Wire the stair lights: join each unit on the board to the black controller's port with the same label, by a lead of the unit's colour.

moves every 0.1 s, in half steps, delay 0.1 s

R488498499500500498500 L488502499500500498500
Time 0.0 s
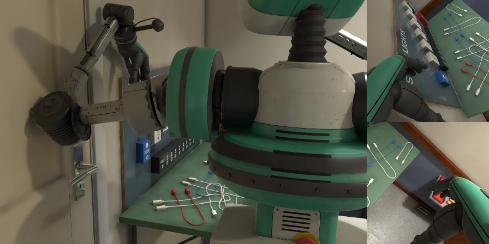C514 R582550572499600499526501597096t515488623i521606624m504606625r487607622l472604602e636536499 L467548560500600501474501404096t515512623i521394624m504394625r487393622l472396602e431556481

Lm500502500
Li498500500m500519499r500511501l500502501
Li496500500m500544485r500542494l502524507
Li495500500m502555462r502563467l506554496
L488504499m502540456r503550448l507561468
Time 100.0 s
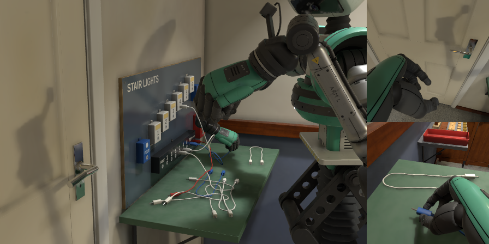C514 R555636717521581555593501464000t515536624i516559625m507544566r490541558l479540553e580545668 L513545445489581558598500520014t515474624i515433625m506457574r490459566l479461560e592574431

R492390495506466523500t502508498i501492498m500501498l500501499
R490404497505454529500t502510497i502490497r500501499
R490418501505448533500t502512496i502489496r500501499
R488430503501444536500t502513496i502487496r500501499
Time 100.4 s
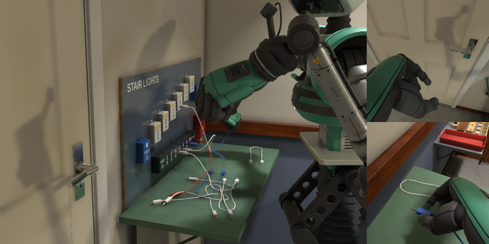C514 R552614716490580559598519490001t516536624i516559625m507545563r490542557l478541552e606533674 L513545445489581558598500520014t515474624i515433625m506457574r490459566l479461560e592574431

R487440505497444536500i502487495e626486490
R487450507493444535500m500500499e615494479
R485458511491442535500
R485462513487442535500
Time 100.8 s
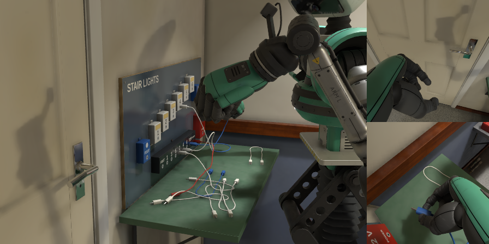C514 R548602717448573544585544528001t516536624i517559625m507545563r490543556l478541551e630530669 L513545445489581558598500520014t515474624i515433625m506457574r490459566l479461560e592574431

R485466513481442532500
R481466514477444530500e548510476
R476466518475444528500e525518486
R470468521473444526500e496522502
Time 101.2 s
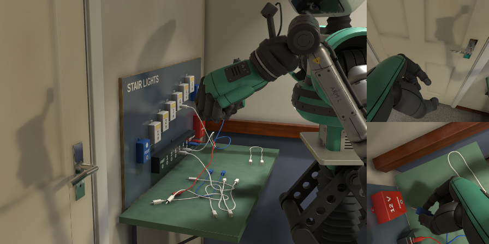C514 R543594718421561507556566550001t516536624i517559625m507545562r490543556l478541551e641532664 L513545445489581558598500520014t515474624i515433625m506457574r490459566l479461560e592574431

R464468523472444523500e468522515
R456472522472446519500e439518526
R450478521475452514500i501489496e415512532
R450484517483468508500t502511496i500490496
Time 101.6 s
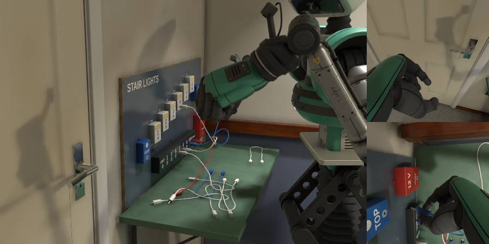C514 R535588721418545465524583550001t516536624i517559625m507545562r490543556l478541551e629536669 L513545445489581558598500520014t515474624i515433625m506457574r490459566l479461560e592574431

R459492512491486505500t502510497i500491497
R477498506498496502500t503508498i501492498
Rt502505499i501495499m500500501
Rr500500501
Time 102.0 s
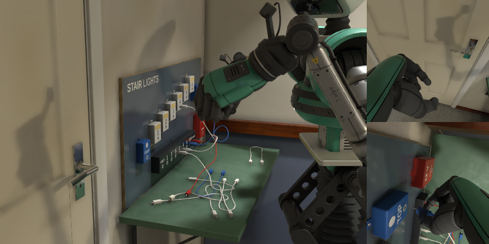C514 R528586723421540453516587547001t517537624i516560625m507545562r490543556l478541551e621535672 L513545445489581558598500520014t515474624i515433625m506457574r490459566l479461560e592574431

Rm500499502l500500501
R500500502
hold
R498500502500496500500
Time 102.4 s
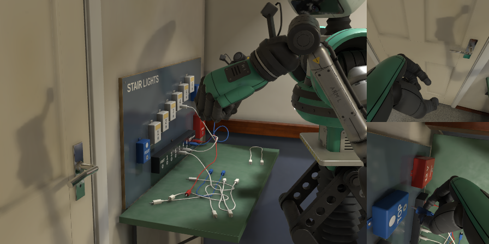C514 R528586723421541454516586548001t517536625i516560625m507544564r490543557l478541552e621535672 L513545445489581558598500520014t515474624i515433625m506457574r490459566l479461560e592574431

R496496502500490500500
R493494505500482502500
R493496507500480502500
R491498505500482500500
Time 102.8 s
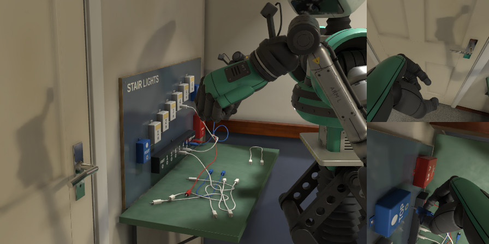C514 R527585724426540446511587549001t517536625i516560625m507544564r490543557l478541552e616534673 L513545445488581558598500520014t515474624i515433625m506457574r490459566l479461560e592574431

R489498505
R490498503
R492498503
R492498503
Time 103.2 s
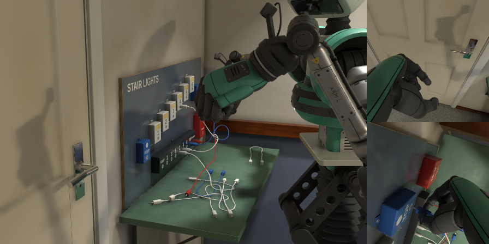C514 R525585725429540442509587549001t517536625i516560625m507544564r490543557l478541552e611533673 L513545445489581558598500520014t515474624i515433625m506457574r490459566l479461560e592574431

hold
Ri501493498m500500501r500500501
R498500500t502507497i501491497r499500500l501500500
Rt502509497i501490497m500501499r500500499
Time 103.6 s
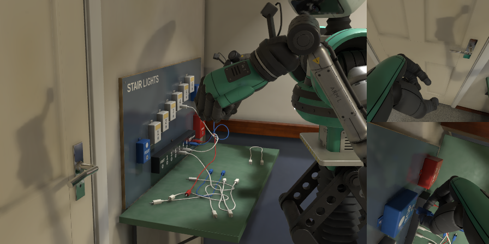C514 R525585725429540442509587549001t517536625i516560625m507544565r490543558l478541552e610533674 L513545445489581558598500520014t515474624i515433625m506457574r490459566l479461560e592574431

R496500500t502514495i502485495m500501499r500500499
R492498501500502498500t503523490i504477490
R488496501498502496500t504529487i505472486l500500499
R484496500i504472486m500500499
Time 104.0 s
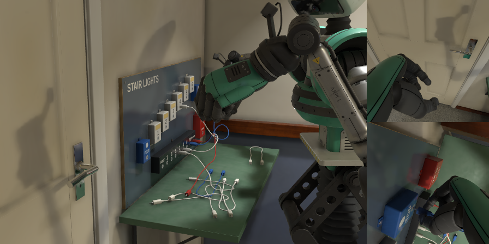C514 R524585725429541443510586549000t517538624i519559625m507545564r490542557l478541552e609533674 L513545445488581558598500520014t515474624i515433625m506457574r490459566l479461560e592574431

R480494498500502498500i502471485r500501499
R482494498t505527487i504471485
R480494500
R478494500
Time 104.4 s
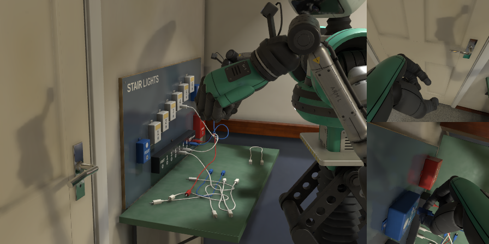C514 R523585726429542443513586549000t516538624i516559625m507545563r490543556l478542551e607532674 L513545445488581558598500520014t515474624i515433625m506457574r490459566l479461560e592574431

R476496500
hold
hold
hold
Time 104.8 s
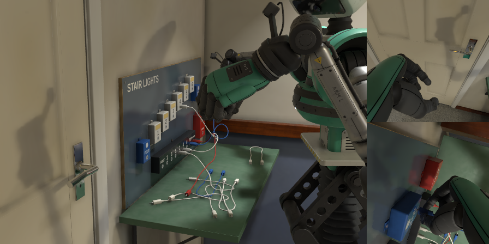C514 R523585726429543443513586549000t514538623i516559625m507545563r490543556l478542551e606532674 L514545445488581558598500520014t515474624i515433625m506457574r490459566l479461560e592574431

R478496496
R476498494
R478498494
hold
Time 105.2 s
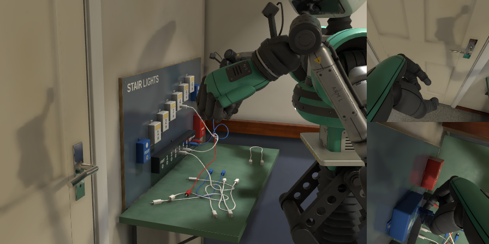C514 R522585726429542444513586549000t515538623i516559625m507545563r490543556l478542551e606532674 L513545445488581558598500520014t515474624i515433625m506457574r490459566l479461560e592574431

Rt508526488i506472486
hold
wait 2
R481498492
R487500493
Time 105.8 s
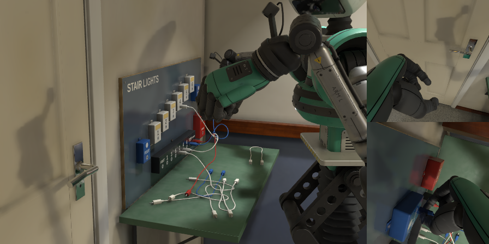C514 R522585726429542444513586549000t516538623i516560625m507545563r490543556l478542551e606532674 L514545445488581558598500520014t515474624i515433625m506457574r490459566l479461560e592574431

R496500496
R502502498
R504502498
R504502498
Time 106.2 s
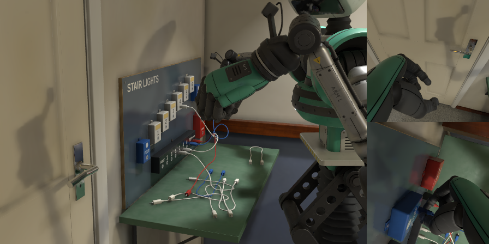C514 R522585726429542444512586549000t517538624i516559625m507545563r490543556l478542551e607532674 L513545445488581558598500520014t515474624i515433625m506457574r490459566l479461560e592574431

hold
hold
R502500500t503518493i503481492
R504498500t501504499i501495499
R506498501t500499500i500501500
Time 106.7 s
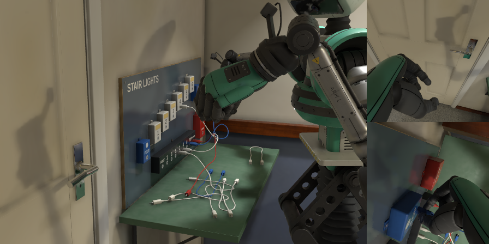C514 R522585726429542443512586549000t518537624i516559625m507545563r490543556l478542551e608532674 L513545445489581558598500520014t515474624i515433625m506457574r490459566l479461560e592574431

R508494503t500499500i500501500
R519480512t500499499i500502499
R531466517506500499500t500498500i500502500
R530456503523502492500t499492500i500506500m500500502r500499502l500499501
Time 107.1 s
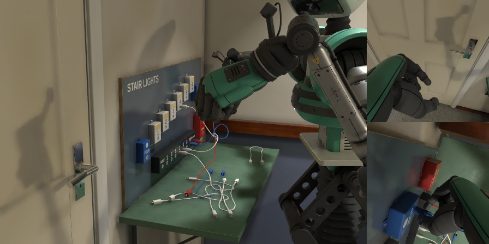C514 R526582728429543444512586550003t518535624i516562625m507545563r490543556l478542551e610532674 L513545445489581558598500520014t515474624i515433625m506457574r490459566l479461560e592574431

R526450484542504486500t498492501m500497504r500498505l500499504e581514490
R519452468554506481500t498493500m500500505r500499504l500499503e584520484
R507462450560508478500i499501500m499500506r500497504l501499505
R497482429563512474500t499498500m499500506r500498504l500500503
